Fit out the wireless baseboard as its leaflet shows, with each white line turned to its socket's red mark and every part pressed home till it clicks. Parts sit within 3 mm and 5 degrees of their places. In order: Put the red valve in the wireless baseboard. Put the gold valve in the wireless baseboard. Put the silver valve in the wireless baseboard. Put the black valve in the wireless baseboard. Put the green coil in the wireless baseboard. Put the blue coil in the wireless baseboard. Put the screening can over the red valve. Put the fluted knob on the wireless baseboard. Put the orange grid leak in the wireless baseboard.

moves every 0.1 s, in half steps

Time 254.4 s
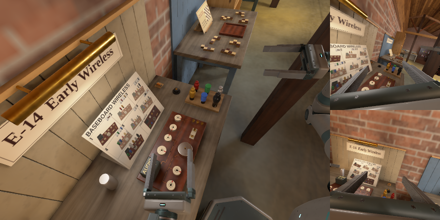C554 R589599377406513532531494595128e679670355 L496632300510507599591460493128e460661161

R501498496 L500498497
R501494496 L501494498
R501484496e500486500 L501484498e500486500
R501468498e500472500 L503470497e500472500
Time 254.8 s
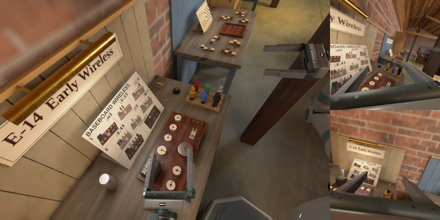C554 R589598377406513532531494595128e679669356 L496631300510507599591460493128e460661161

R501452498e500456500 L501454496e500456500
R503440497e502442504 L501442496e497446500
R501434496e502436507 L500436497e495440503
R500440497e502440504 L501438498e497442503
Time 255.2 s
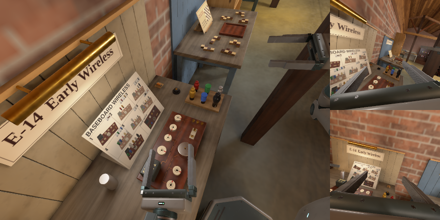C554 R589588377406513532531494595128e680660356 L496621300511507599591460493128e460652161

R500442497e500444503 L501442498e499444502
R500444497e500448500 L501444498e500446500
R501442496e500444500 L501442496e500444500
R501446496e498448499 L501446496e501446498
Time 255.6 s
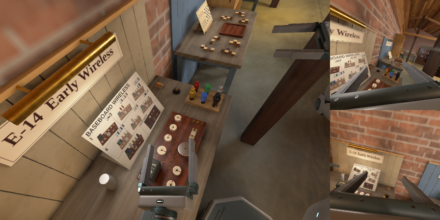C554 R589578377406513532531494595128e680650357 L496611300511507599591460493128e460642161

R501446496e500448500 L501446496e501446498
R503446497e498450499 L500448497e500448500
R501444498e500446500 L500446497e500448500
R501446498e500448500 L501446498e500448500
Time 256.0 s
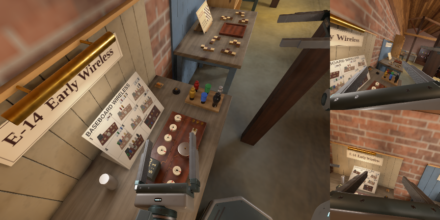C554 R589569378406513532531494595128e680641356 L496602300510507599591460493128e460633161

R501452496e498456496 L503452497e503452500
R501466496e496470492 L503466497e505462497
L501482496
hold
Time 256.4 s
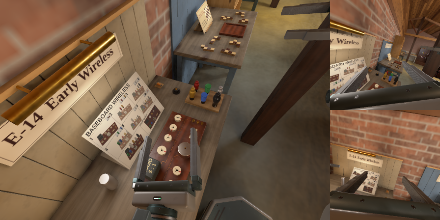C554 R589564377406513532531494595128e679635355 L496597300510507599591460493128e460626161

hold
hold
L501496498
hold
R503492497500500500460
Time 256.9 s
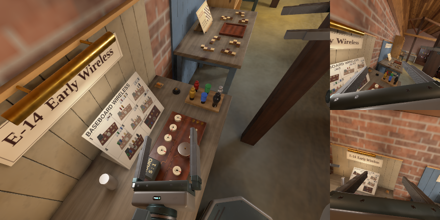C554 R589564377406513532531494595128e679635355 L496597300510507599591460493128e460626161

R507478503498502493460
R514476511496504489460
R522518520492506481465
R528572525490508477500
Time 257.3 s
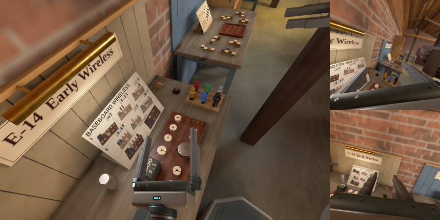C554 R591564380408521533533494594053e682628358 L496597300511507599591460493128e460626161

R529614528489510476500
R525630530490510474500
R518636532489510473500
R510634536489510473500
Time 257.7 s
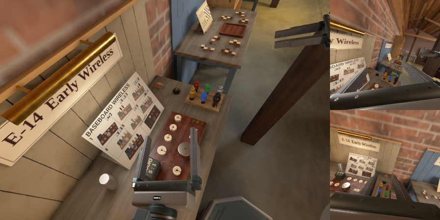C554 R595586386414537536537495593053e683638350 L496597300511507599591460493128e460626161

R499632540486510473500
R488628544486510473500
R475624550486510473500
R466620552487510474500
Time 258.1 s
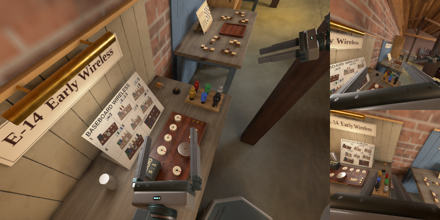C554 R592609395423553537542497591053e684644345 L496597300510507599591460493128e460626161

R455614556487508474500
R449608557487508474500
R444602560487510474500
R442600559487510474500
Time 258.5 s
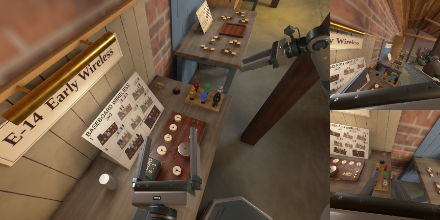C554 R583629405434567535546498589053e683641348 L496597300510507599591460493128e460626161

R444602557486510476500
R446604554486510476500
R453604549486508479500
R460602540486508479500
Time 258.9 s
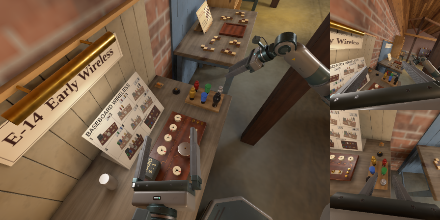C554 R575645414445577532549499587053e676635357 L496597300510507599591460493128e460626161

R475588528488506483500
R485570516493506487500
R495540506496504492500
hold
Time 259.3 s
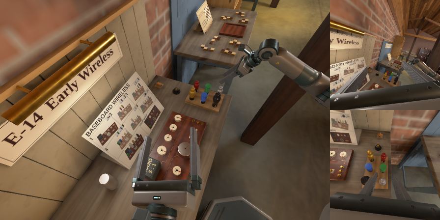C554 R571660418454584529552500585053e671636359 L496597300510507599591460493128e460626161

hold
R500496497
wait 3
R501496496
R501494496
hold
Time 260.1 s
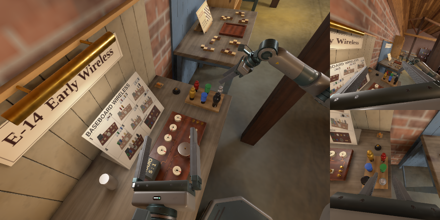C554 R571659418454584529552500585053e670636360 L496597300510507599591460493128e460626161

hold
hold
R498498499
R483508505500498500500
R464518512500496500500
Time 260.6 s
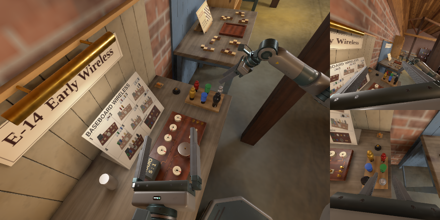C554 R571660418454584529552500585053e670636360 L496597300510507599591460493128e460626161

R442530520500494500500
R428538529500494500500e423526512
R417546533502492501500e410530512
R410552535502492501500e402528511
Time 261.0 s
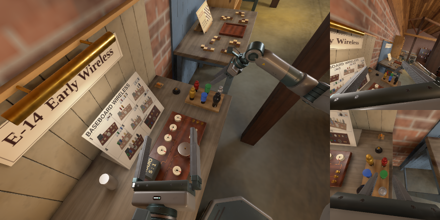C554 R561665422453584527550500587053e658639362 L496597300510507599591460493128e460626161

R409556537502492501500e400524509
R410558535502492501500e400520506
R421564531502492501500
R435566527502492501500
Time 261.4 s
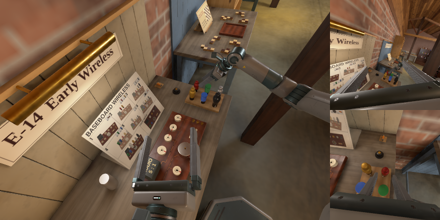C554 R544677430451584523544500590053e642643364 L496597300510507599591460493128e460626161

R451564519
R465556515
R474544510503498500500
R484530507
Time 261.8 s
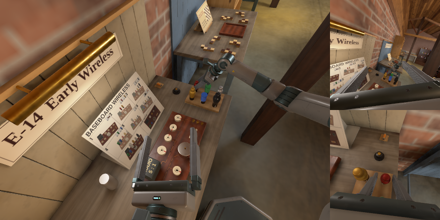C554 R536687433451584523542500591053e633645363 L496597300510507599591460493128e460626161

R490516502
hold
R500500500500502500500
R501498498
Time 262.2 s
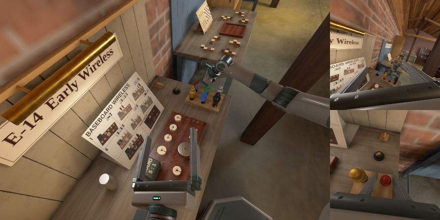C554 R535690434451584523541500591053e632646363 L496597300510507599591460493128e460626161

hold
hold
R502496501
R502496501500500500460
R502496501500500500460
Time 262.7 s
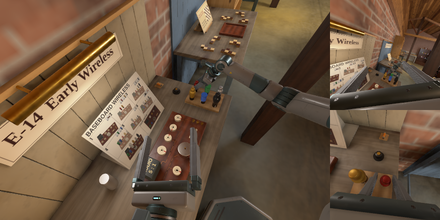C554 R535690434451584523542500591051e631645363 L496597300510507599591460493128e460626161

R500498500500500500460
R501498498500500500490
R501496498500500500490
R501484498500500500490
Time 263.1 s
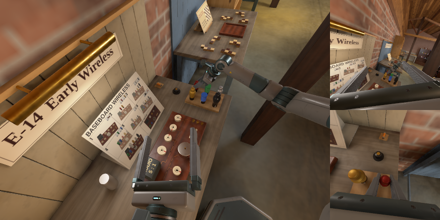C554 R535690434451584523542500591033e631645363 L496597300510507599591460493128e460626161

R501468498
R501440498502498501500
R503418497e495476519
R501392496500494500500e490464525
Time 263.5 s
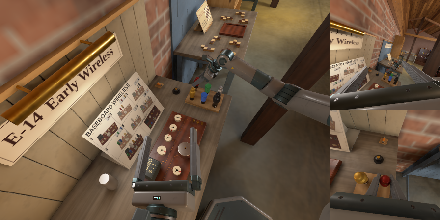C554 R535680434451584523541499591033e632643365 L496597300511507599591460493128e460626161

R498376490498490499500e486456530
R489372476498488499500
R478382454500488500500
R462412423500488500500
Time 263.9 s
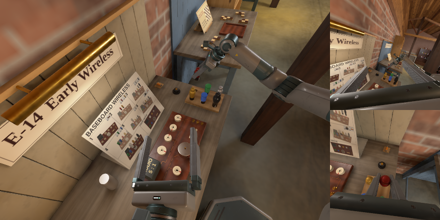C554 R532659430450584520535499594033e630636370 L496597300511507599591460493128e460626161

R451442399500488500500
R442474381499488502500e464520487
R438494376499488502500e461532479
R438510376499488502500e457536473
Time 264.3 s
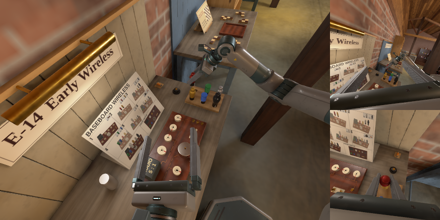C554 R522654410448584516529499596033e626637369 L496597300511507599591460493128e460626161

R440516377500488500500e457534473
R440518377500488500500e453534472
R438518376500488500500e450534470
R438516376497488500500e445532469
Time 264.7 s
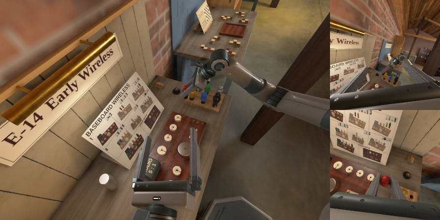C554 R512658392447584513523499597033e619644364 L496597300510507599591460493128e460626161

R440516377497488500500e444530465
R440518377500486500500e442530464
R440520377500486500500
R440518377500488500500
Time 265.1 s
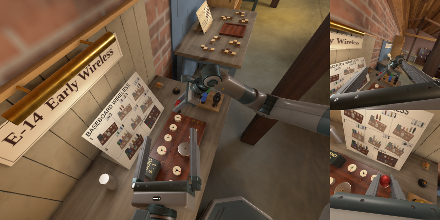C554 R500662368447584508515500599033e609649358 L496597300510507599591460493128e460626161

R440518377499488502500
R440518377499488502500
R441518378500488500500e433524449
R441520378500488500500e433524443
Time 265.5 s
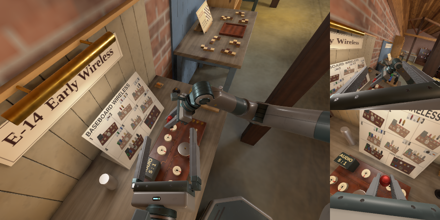C554 R489665347446584504508500600033e599653351 L496597300510507599591460493128e460626161

R443526380500488500500
R448534389500488500500
R454540404499490502500
R467542430499492502500
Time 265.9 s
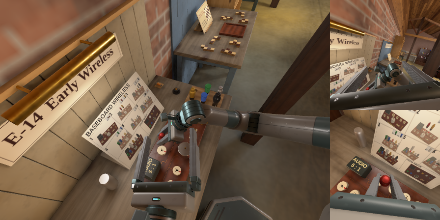C554 R480670330446584501502499600033e589657341 L496597300510507599591460493128e460626161

R480540455499494502500
R494528479
hold
R503502497
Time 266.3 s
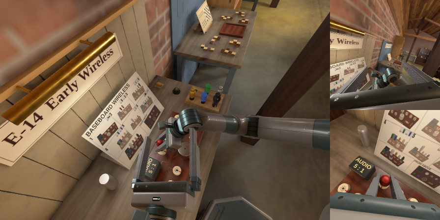C554 R477676325446584500499500600033e588659338 L496597300511507599591460493128e460626161

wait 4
R504498501
hold
hold
R503506503
R503514505
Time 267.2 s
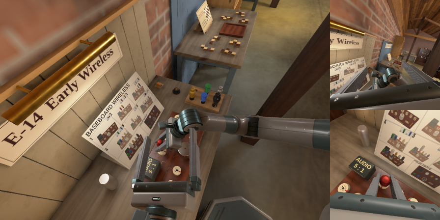C554 R477677325446584500499500600033e588659338 L496597300511507599591460493128e460626161

R503518505
R503516503
R503514500
R503512500
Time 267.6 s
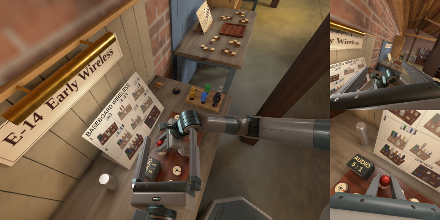C554 R478680325446584500499500600033e590660337 L496597300511507599591460493128e460626161

R503510500
R503508500
R503506500
hold
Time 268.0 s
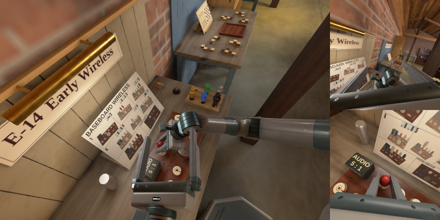C554 R477682325446584500499500600033e590661337 L496597300511507599591460493128e460626161

hold
hold
R503508500
R503518500
